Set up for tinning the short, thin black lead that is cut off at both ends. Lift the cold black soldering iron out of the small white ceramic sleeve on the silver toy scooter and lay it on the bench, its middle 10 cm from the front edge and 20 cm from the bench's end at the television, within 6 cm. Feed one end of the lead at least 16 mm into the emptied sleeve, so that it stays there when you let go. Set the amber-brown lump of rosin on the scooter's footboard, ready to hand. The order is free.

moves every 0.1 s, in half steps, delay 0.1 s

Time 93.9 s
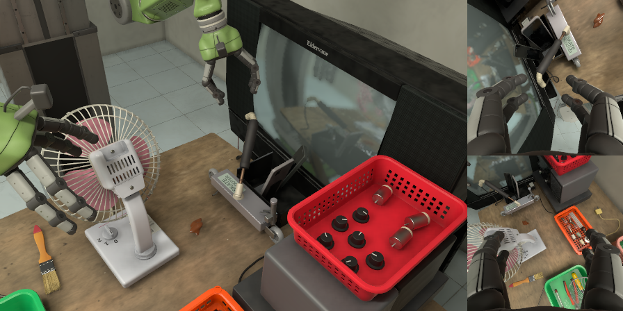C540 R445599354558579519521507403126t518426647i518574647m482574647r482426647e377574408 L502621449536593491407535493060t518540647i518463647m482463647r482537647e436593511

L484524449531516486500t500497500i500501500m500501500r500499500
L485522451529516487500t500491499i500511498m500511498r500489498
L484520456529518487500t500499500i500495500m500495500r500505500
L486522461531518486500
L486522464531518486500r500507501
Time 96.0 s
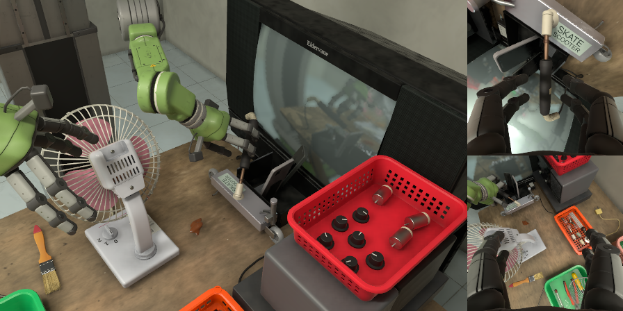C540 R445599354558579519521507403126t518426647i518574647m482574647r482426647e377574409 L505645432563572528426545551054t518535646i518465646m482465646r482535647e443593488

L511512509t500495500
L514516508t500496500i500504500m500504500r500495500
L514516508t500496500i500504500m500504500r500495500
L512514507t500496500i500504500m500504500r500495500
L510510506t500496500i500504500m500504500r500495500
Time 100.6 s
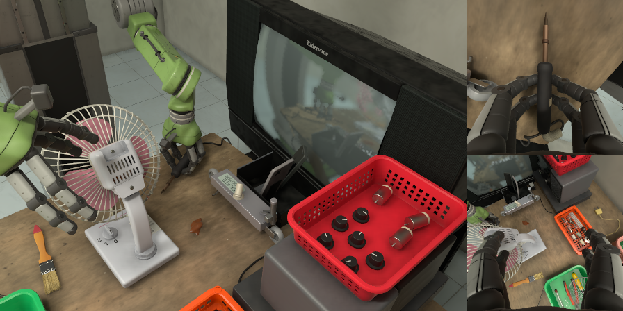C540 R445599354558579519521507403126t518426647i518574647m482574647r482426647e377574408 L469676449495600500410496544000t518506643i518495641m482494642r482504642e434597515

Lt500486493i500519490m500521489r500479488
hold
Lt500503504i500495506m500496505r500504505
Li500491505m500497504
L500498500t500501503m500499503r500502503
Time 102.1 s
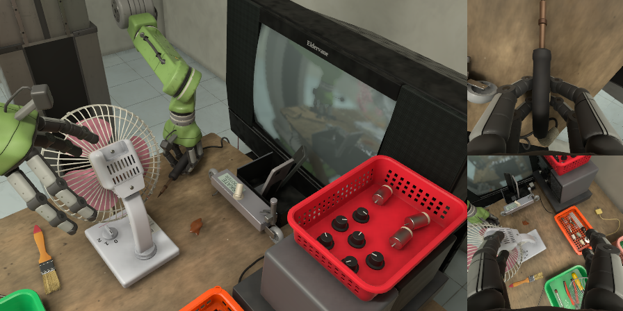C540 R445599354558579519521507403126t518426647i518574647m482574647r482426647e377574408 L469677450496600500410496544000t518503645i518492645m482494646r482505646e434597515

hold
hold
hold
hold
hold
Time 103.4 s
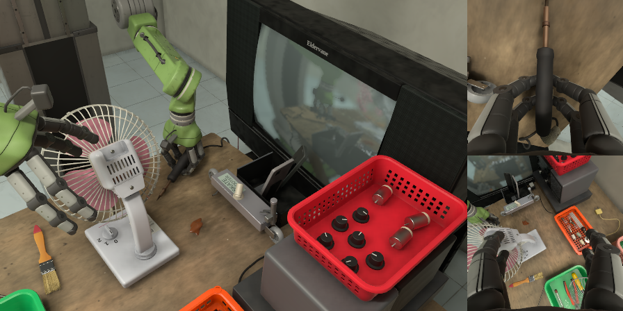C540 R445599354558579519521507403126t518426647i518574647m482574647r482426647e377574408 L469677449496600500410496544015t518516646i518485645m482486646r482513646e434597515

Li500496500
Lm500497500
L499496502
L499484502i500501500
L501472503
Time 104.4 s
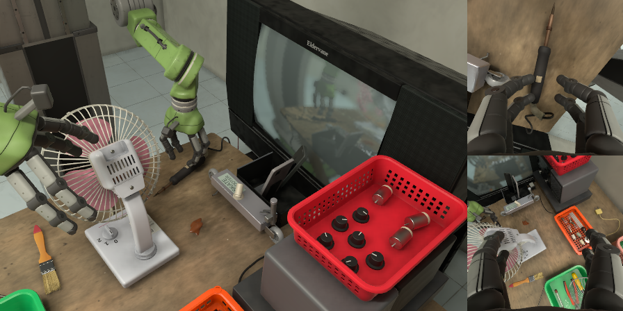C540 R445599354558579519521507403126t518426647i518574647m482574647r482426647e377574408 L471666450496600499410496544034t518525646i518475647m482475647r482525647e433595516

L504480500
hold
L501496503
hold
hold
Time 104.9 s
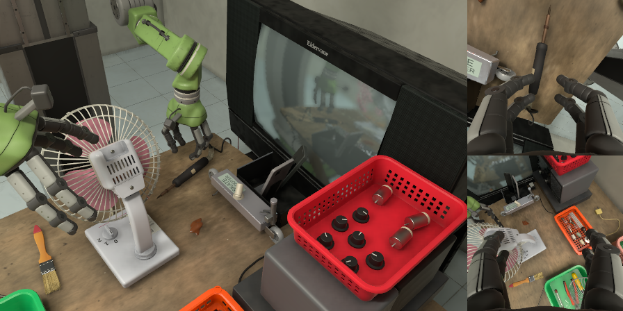C540 R445599354558579519521507403126t518426647i518574647m482574647r482426647e377574408 L472661450496600500410496544034t518525646i518475647m482475647r482525647e434594515

hold
hold
hold
hold
hold
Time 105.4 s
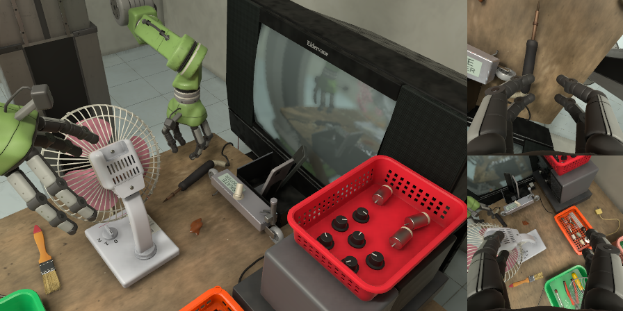C540 R445599354558579519521507403126t518426647i518574647m482574647r482426647e377574408 L472662450496600500410496544034t518525646i518475647m482475647r482525647e434594515

L499500502
hold
hold
hold
hold
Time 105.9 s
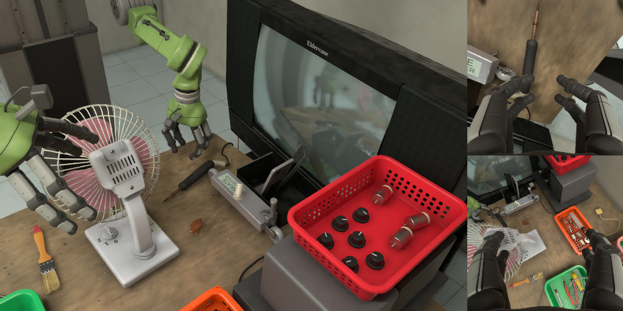C540 R445599354558579519521507403126t518426647i518574647m482574647r482426647e377574408 L472662450496600500410496544034t518525646i518475647m482475647r482525647e434594515

hold
hold
hold
hold
hold
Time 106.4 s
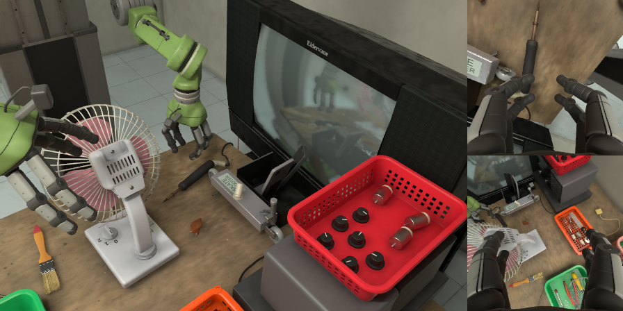C540 R445599354558579519521507403126t518426647i518574647m482574647r482426647e377574408 L472662450496600500410496544034t518525646i518475647m482475647r482525647e434594515

hold
hold
hold
hold
hold
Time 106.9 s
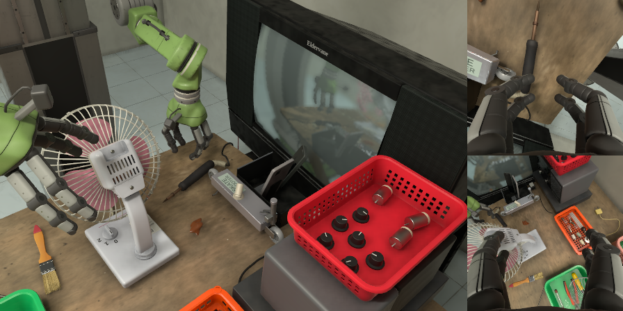C540 R445599354558579519521507403126t518426647i518574647m482574647r482426647e377574408 L472662450496600500410496544034t518525646i518475647m482475647r482525647e434594515

hold
hold
hold
hold
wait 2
L499502495494504499500
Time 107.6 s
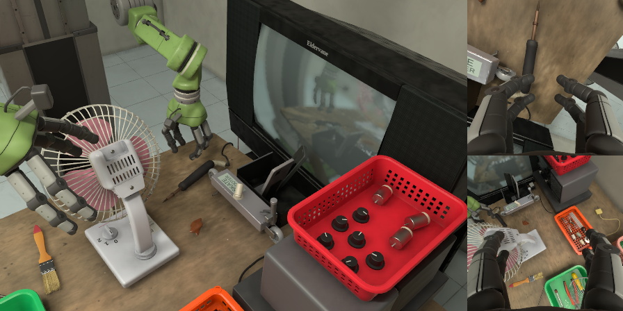C540 R445599354558579519521507403126t518426647i518574647m482574647r482426647e377574408 L472662450496600500410496544034t518525646i518475647m482475647r482525647e434594515

L499504486488508500500
L499506478483512501500
L500508472477514503500
L499512467473518503500
L498514464473518503500
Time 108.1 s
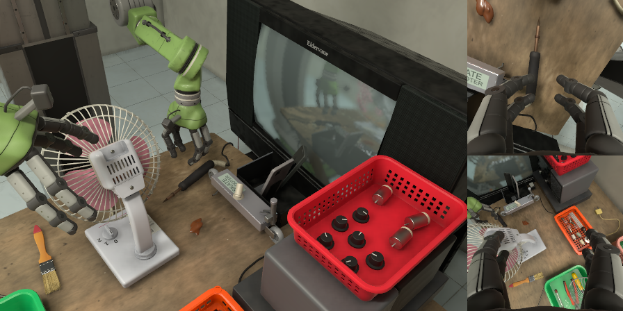C540 R445599354558579519521507403126t518426647i518574647m482574647r482426647e377574408 L472663445494599488414501551034t518525646i518475647m482475647r482525647e433595516

L500520465477516500500
L501530470481512500500
L502536480490508501500
L503536488496504500500
L501530494
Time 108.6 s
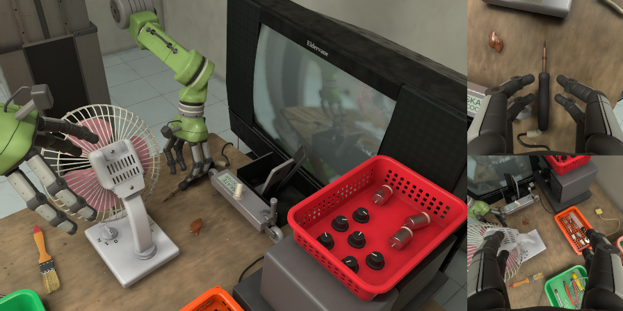C540 R445599354558579519521507403126t518426647i518574647m482574647r482426647e377574408 L473671435490595472422510561034t518525646i518475647m482475646r482525647e434597514

L500522500
L499510502
hold
hold
hold
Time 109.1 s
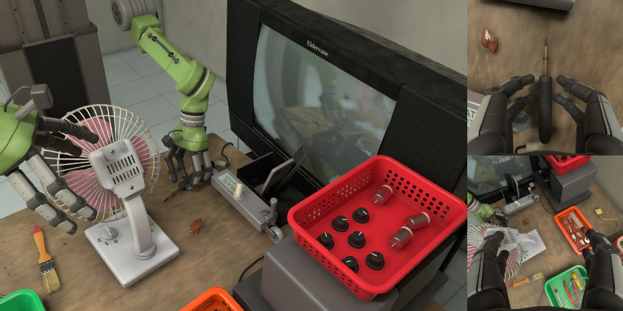C540 R445599354558579519521507403126t518426647i518574647m482574647r482426647e377574408 L473675434490595471422511561034t518525646i518475647m482475646r482524646e435597513

Lt500498500i500503500m500503500r500498500
L501500503t500496500i500505500m500505500r500496500
Lt500496500
L499500502t500496500i500505500m500505500r500496500
Lt500496500i500505500m500505500r500496500
Lt500496500i500505500m500505500
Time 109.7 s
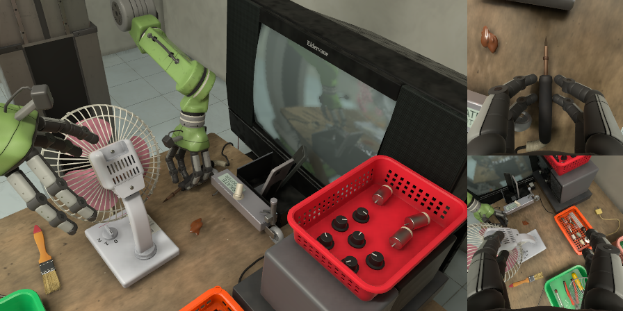C540 R445599354558579519521507403126t518426647i518574647m482574647r482426647e377574408 L473675434490595471422510561025t518521646i518480647m482480646r482521646e435597513

Lt500496500i500505500m500505500r500496500
Lt500496500i500505500m500501500r500501500
Lt500496500i500505500m500499500
Lt500496500i500505500r500501500
Lt500499500i500503499m500504499r500497500
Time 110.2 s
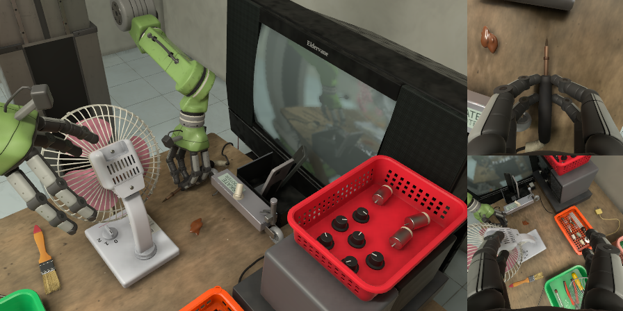C540 R445599354558579519521507403126t518426647i518574647m482574647r482426647e377574408 L473675434490595471422511561013t518515647i518486647m482482647r482520646e435597513

Lt500495498i500509496m500510497r500491498
Lt500492496i500514493m500515494r500486495
L494498506t500489495i500516493m500516494r500484494
L486494512m500516493r500484493
L474494520i500516493m500517493r500483494
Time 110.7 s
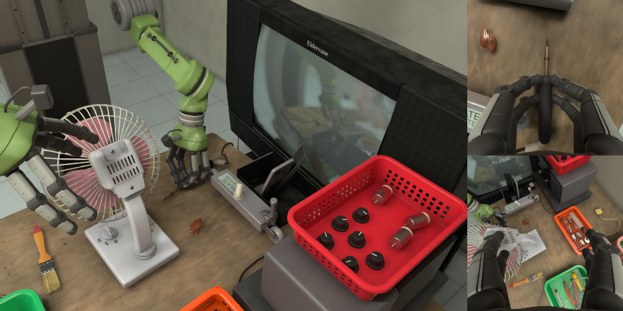C540 R445599354558579519521507403126t518426647i518574647m482574647r482426647e377574408 L472675435490595471422510561009t519514646i518488646m482485646r482518646e434597514

L467496524t500490496
L463498527r500483494
L462500529t500492496i500515492m500519491r500481492
L470502524t500491496i500517491m500522490r500478491
L479506516499500502500t500490496i500518491r500477490
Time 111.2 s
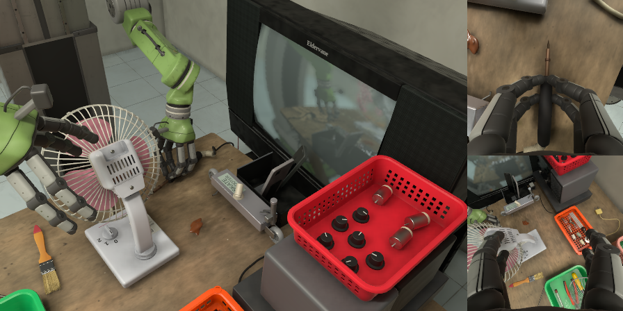C540 R445599354558579519521507403126t518426647i518574647m482574647r482426647e377574408 L463674442490595471422511561003t519510644i518491645m482486646r482518646e429596522

L489506510m500522490
hold
hold
Lt500493496i500514493m500517493r500482493
L498504503t500498499i500505498m500506498r500494498
Lt500501500i500499500m500499500r500501500
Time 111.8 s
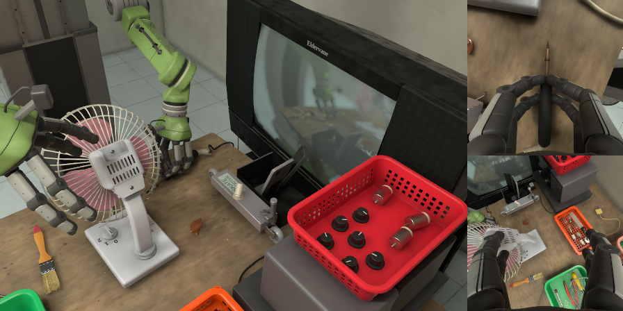C540 R445599354558579519521507403126t518426647i518574647m482574647r482426647e377574408 L461674443490595470422511561003t519510644i518491645m482486646r482518646e427596525

L498500503t500502500m500499500r500501500
L500490504t500503501i500498500m500499500r500502500
L505478503t500503500i500497500m500499499r500502500
L512466507t500507501i500492501m500495500r500506500
L520456510t500510501i500487501m500492500r500507500
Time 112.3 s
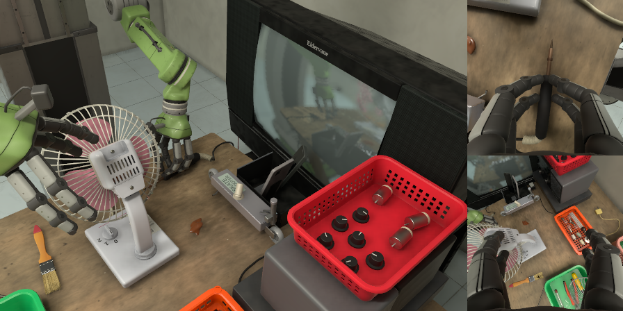C540 R445599354558579519521507403126t518426647i518574647m482574647r482426647e377574408 L462671444490595471422510561009t519513645i518489645m482483646r482521646e427595525

L524454510t500510501i500488501r500505500
L524458510r500501500
L519468507
L513478505m500499500
L507488504i500499500
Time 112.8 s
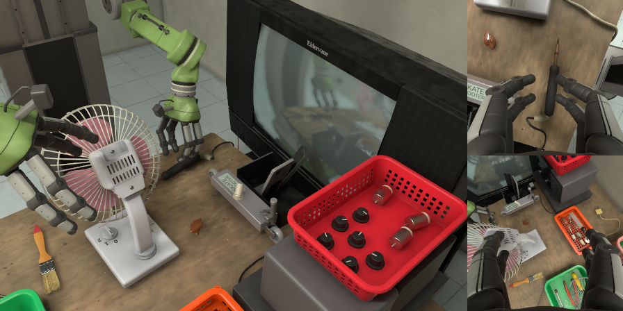C540 R445599354558579519521507403126t518426647i518574647m482574647r482426647e377574408 L468661446490595470422511561032t519524646i518476646m482476646r482525646e426594524

hold
Lt499501501
hold
L502498501t500499500i500502500m500502500r500498500
L512490495499500497500t500492500i500508500m500508500r500492500
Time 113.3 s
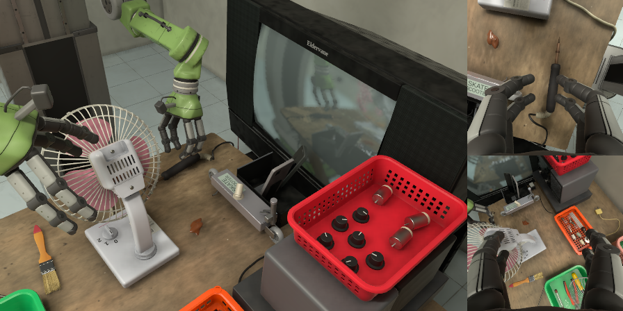C540 R445599354558579519521507403126t518426647i518574647m482574647r482426647e377574408 L468660446490595471422510561034t518525647i518475646m482476646r482525646e426594524

L523482488500500493500t500496500i500502500m500502500r500497500
L538472483501500491500t500495499i500507498m500507498r500493498
L549466476502500489500t500498500i500502500m500501500r500498500
L560462461501500487500t500495500i500504500m500504500r500496500
L562462446500500484500m500502501
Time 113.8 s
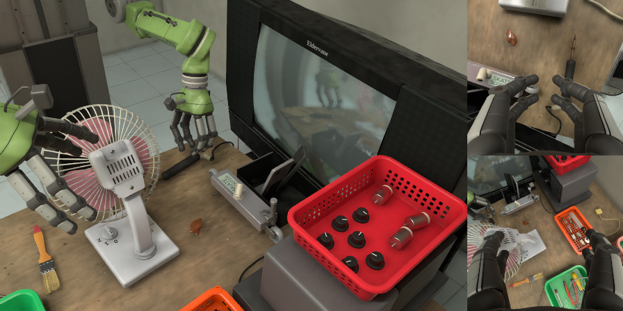C540 R445599354558579519521507403126t518426647i518574647m482574647r482426647e377574408 L480652439498596471423517561020t518518646i518482646m482482646r482518646e432594517

L556470429501500482500i500504501m500503501r500496501
L545482417501500482500t500497499i500503499m500503499r500496499
L535490409501500482500t500491497i500512496m500512496r500488496
L530496406501500482500t500499499i500502499m500502499r500498499
L528498405500500484500t500495498i500509497m500509497r500492497
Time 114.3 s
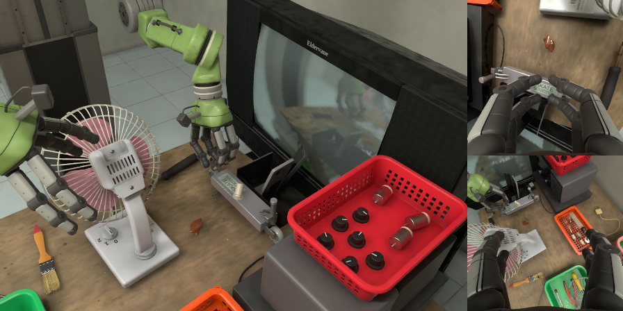C540 R445599354558580519521507403126t518426647i518574647m482574647r482426647e377574408 L493648417513595473427528562003t518509645i518491644m482490644r482509644e444594499

L528500405500500484500t500505502i500495502m500496502r500505502
L531500405499500486500t500503502i500496502m500496502r500504502
L530500406498500487500
L530498411499500490500
L528498417501502491500
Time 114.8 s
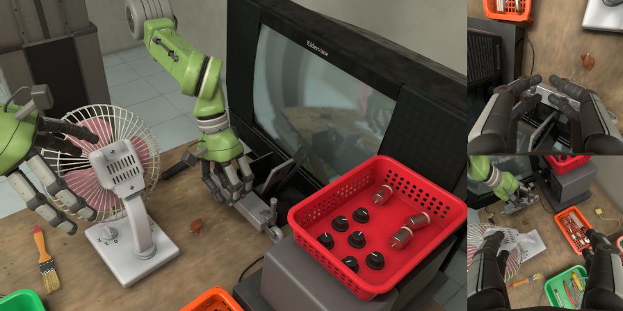C540 R445599354558580519521507403126t518426647i518574647m482574647r482426647e377574409 L501648393524593474430535562011t518514647i518487646m482487646r482513646e451589481

L524498428500502493500
L519500444499500495500
L515500460498500496500
L508498475
L503498490
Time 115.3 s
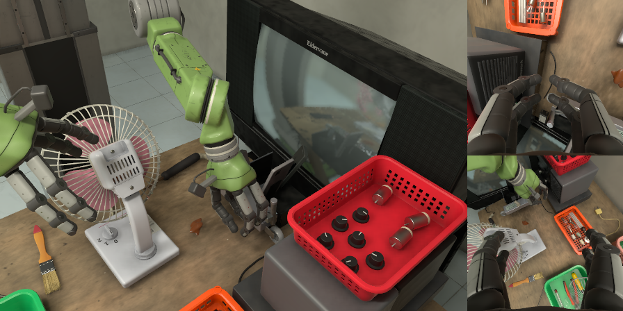C540 R445599354558579519521507403126t518426647i518574647m482574647r482426647e377574409 L507648376529592474432539563011t518514647i518486646m482486646r482513646e458579462

L500498500498500499500
hold
hold
Le502502497
R499508502 L501508503e502510497
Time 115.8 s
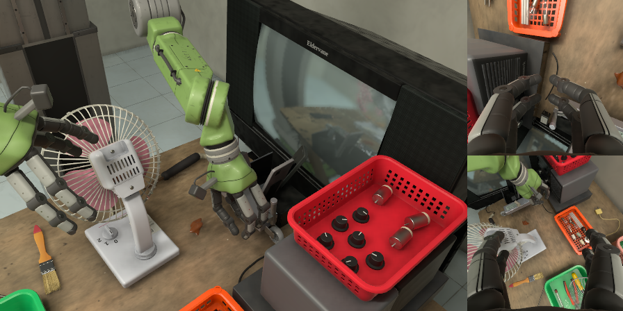C540 R445599354558579519521507403126t518426647i518574647m482574647r482426647e377574409 L507648375529592473433540562011t518514647i518486646m482486646r482513646e458578462

R499522502e502522497 L501524503e502526497
R501538503e501536498 L499538502e502540497
R501550503e501548498 L498548503e502548497
R501556503e501552498 L499554502e503546495
R499554502e501550498 L499554502e503544495
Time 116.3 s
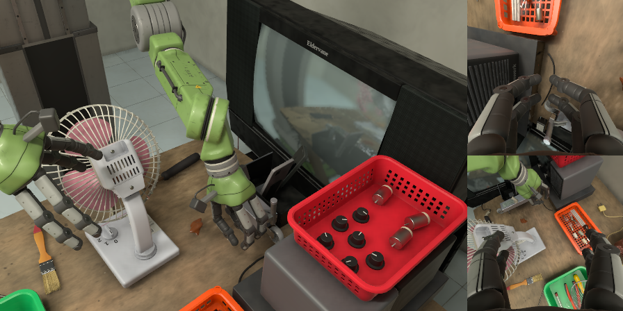C540 R445610354558580519521508403126t518426647i518574647m482574647r482426647e377584409 L507660375529592473432539562011t518514647i518486646m482486646r482513646e458590462

R498548503e501546498 L501548503e503542495
R498540503e501542498 L501540503e502542497
R501530503e503538495 L501530503e501542498
R501516503e503524495 L498514503e501528498
L499502502
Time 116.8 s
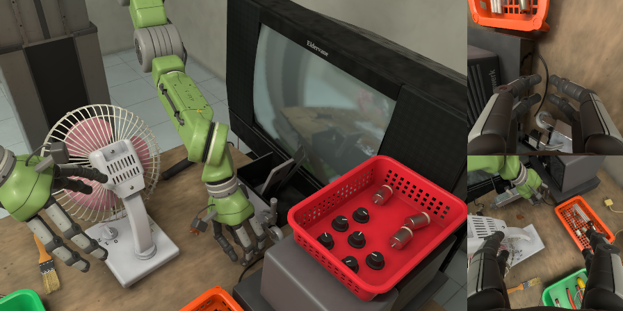C540 R445620354558579519521507403126t518426647i518574647m482574647r482426647e377594409 L507670375529592473433539562011t518514647i518486646m482486646r482513646e458599462

L499498502
R498498503
hold
hold
L504504498
L509514493
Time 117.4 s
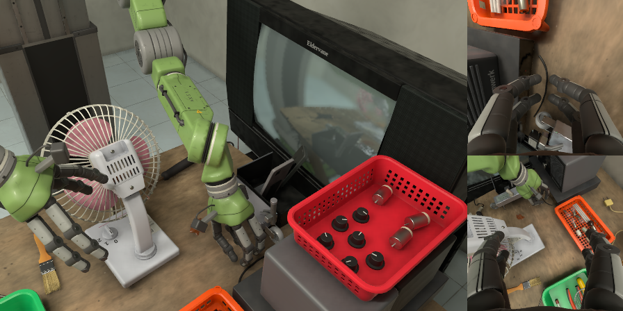C540 R445620354558579519521507403126t518426647i518574647m482574647r482426647e377595409 L507670375529592473433539562011t518514647i518486646m482486646r482513646e458600462

L510518494
L509520496
L505518499
L501516503500500500500
L498514503
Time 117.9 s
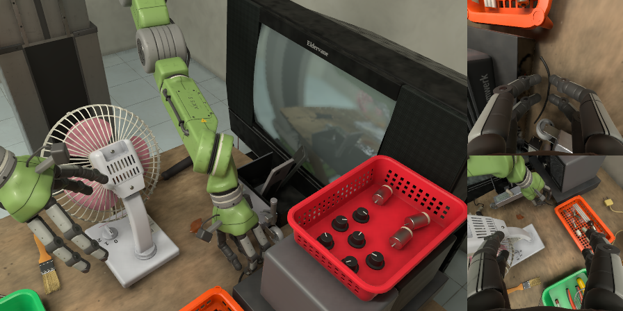C540 R445620354558579519521507403126t518426647i518574647m482574647r482426647e377595409 L509675373529592473432539562011t518514647i518486646m482486646r482513646e460598458

L498514503
L498514503
Lt500504501
Lt500505502r500502501
Lt500506502r500503501
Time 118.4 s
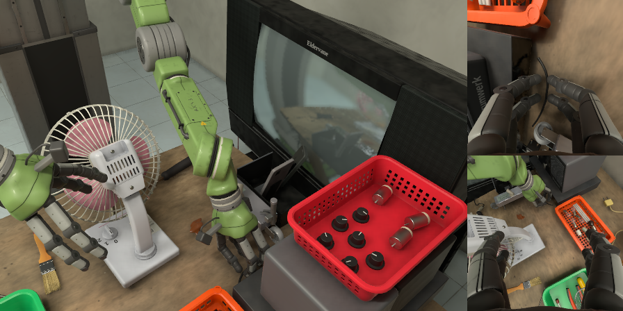C540 R445620354558579519521507403126t518426647i518574647m482574647r482426647e377595408 L509677373529592473433540562008t518511645i518486646m482486646r482512645e460597457

Lt500505503
L500512504t500500502i500504500m500504500r500498501
L500514504t500499502
Lt500499501i500504500m500504500
L500512504t500499502i500504500m500505500r500498501
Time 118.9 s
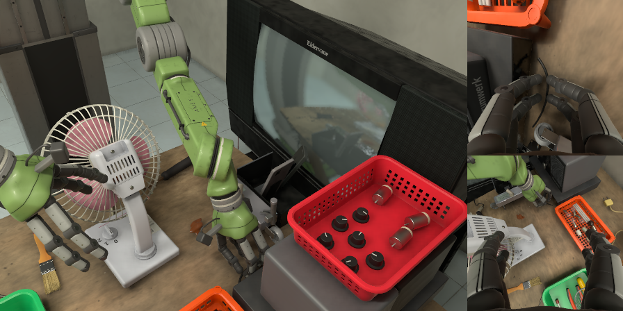C540 R445620354558579519521507403126t518426647i518574647m482574647r482426647e377595408 L509677373529592473433539562003t518508645i518489646m482488646r482509645e461597457

Lt500499502i500504500r500498501
Li500505500m500505500r500499502
Lt500499502i500506500m500505500r500498502
Lt500498501i500507499m500506499r500498501
Lt500498501i500508499m500507499r500497501
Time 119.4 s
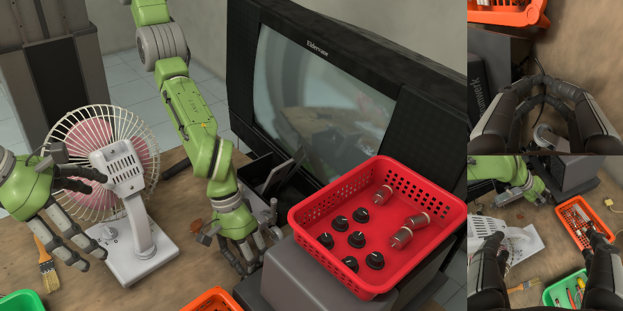C540 R445620354558579519521507403126t518426647i518574647m482574647r482426647e377595408 L509677373529592473433540562000t518502646i518491649m482493648r482504646e461597457

Lt500497501i500509498m500507499r500496500
L501510505502500501500t500494497i500517492m500515493r500489495
Lt500482489i500533480m500530481r500473483
Lt500473481i500545466m500543467r500461470
hold
hold
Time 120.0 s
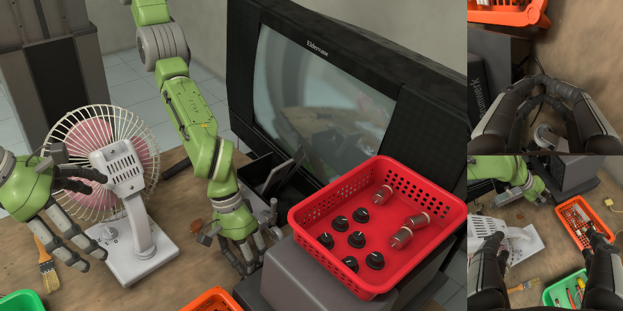C540 R445620354558579519521507403126t518426647i518574647m482574647r482426647e377595408 L509677373529592473432539562000t518501645i518492649m482493648r482503646e461596457

L499496506
L497482505
L495466504
L492454505
L486440508
L482426508
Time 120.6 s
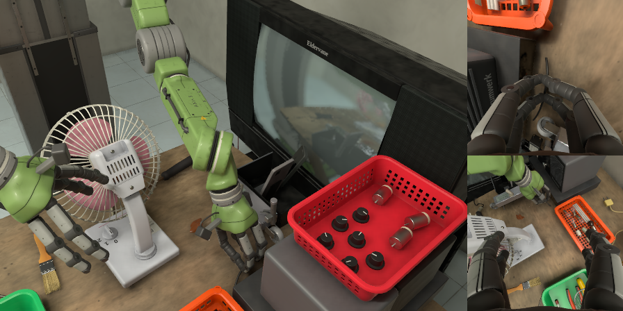C540 R445620354558579519521507403126t518426647i518574647m482574647r482426647e377595409 L508670374528592474432539563000t518500645i518492649m482493648r482503646e458599461

L476412509
L474404512
L474402524500496500500
L477410540502492501500
L481428563504484500500
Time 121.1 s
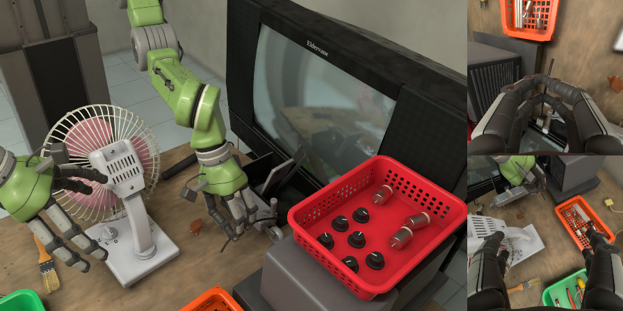C540 R445620354558579519521508403126t518426647i518574647m482574647r482426647e377595409 L502646378529592473431539561000t518500645i518492649m482493648r482503646e454600466

L485450584506478501500
L490470599507474500500e483520548
L499482604507472500500e488522548
L509492606508470502500
L519498605508472502500
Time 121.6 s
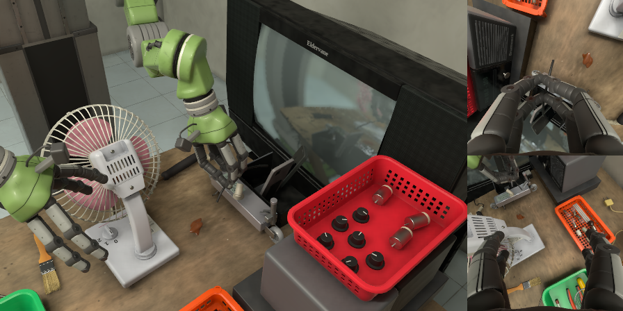C540 R445620354558579519521507403126t518426647i518574647m482574647r482426647e377595408 L499635402534593484420537547000t518500645i518492649m482493648r482503646e450605480

L529504603509472501500
L532510598507472500500
L531524588507474500500
L527536572504480500500
L516546544504488500500
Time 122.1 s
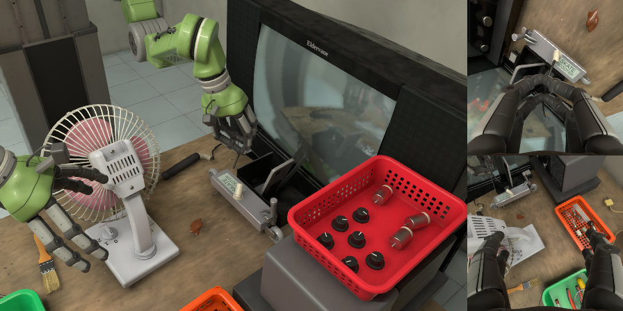C540 R445620354558579519521507403126t518426647i518574647m482574647r482426647e377595408 L507639427535594497410534528000t518500645i518492649m482493648r482503646e448608492

L505550519503494499500
L501544505
L501530503
L499514502
hold
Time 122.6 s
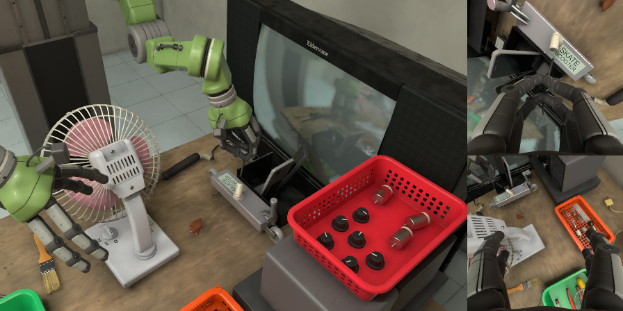C540 R445620354558579519521507403126t518426647i518574647m482574647r482426647e377595408 L508649431535594500409534525000t518500645i518492649m482493648r482503646e447610494

hold
hold
L499500502
hold
hold
